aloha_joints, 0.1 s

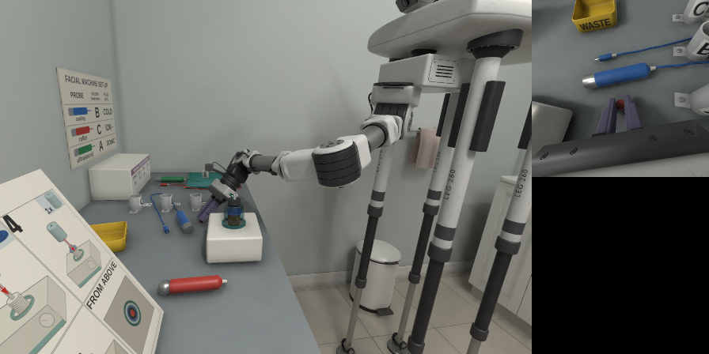R joints -43 77 105 111 150 84 -97, 804 -64 21, 63 22 -74, 32 -95 0, 15. Torso joints 664. Base. Camera 791 715 367, -22 -94 -26, -98 21 5
[-0.746, 1.348, 1.839, 1.940, 2.618, 1.459, -1.685, 0.13, 0.664, 0.000, 0.000, 0.000]

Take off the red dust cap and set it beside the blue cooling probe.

[-0.746, 1.344, 1.844, 1.936, 2.623, 1.455, -1.687, 0.00, 0.664, 0.000, 0.000, 0.000]
